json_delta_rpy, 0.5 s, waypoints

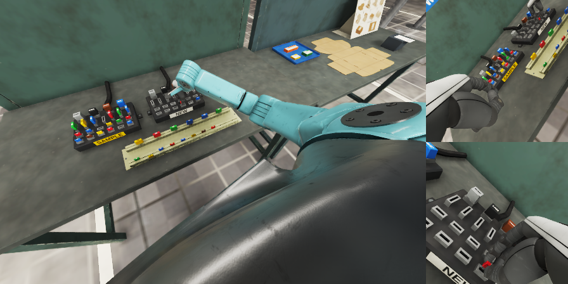R 620 -246 69, 7 -1 -100, 98 -16 7, 1, tips 15 38 124, 24 53 125, 6 54 125. L 365 303 238, 0 0 -100, -91 42 0, 0, tips 33 -78 95, 29 -110 121, 6 -40 64. Base. Camera 111 -42 528, 43 -33 -84, -61 -80 0

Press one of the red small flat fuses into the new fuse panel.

{"right": {"position": {"x": 0.3, "y": -0.9, "z": -5.6}, "rotation": {"roll": -1.4, "pitch": 0.4, "yaw": -0.5}, "grip": 0.00, "thumb": {"thumb_x": 1.0, "thumb_y": 11.4, "thumb_z": -3.7}, "index": {"index_x": -1.7, "index_y": -5.7, "index_z": -2.3}, "middle": {"middle_x": -0.5, "middle_y": -5.8, "middle_z": -2.6}}, "left": {"position": {"x": -0.1, "y": -0.1, "z": -0.2}, "thumb": {"thumb_x": 0.0, "thumb_y": -0.3, "thumb_z": 0.1}, "index": {"index_x": -0.1, "index_y": 0.9, "index_z": 0.0}, "middle": {"middle_x": -0.2, "middle_y": -0.4, "middle_z": 0.3}}}
